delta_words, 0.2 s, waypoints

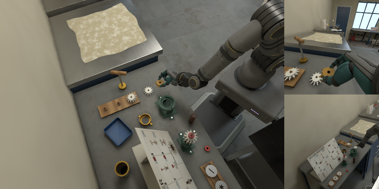R 55 785 483, -62 77 -11, -17 0 98, 17, tips 13 21 105, 13 62 105, 5 37 55. Camera 888, -5 88 47, 100 5 0

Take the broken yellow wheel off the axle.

R left 24 down 42 away 60 cw 6 close 15t501508498i501492499m500500499
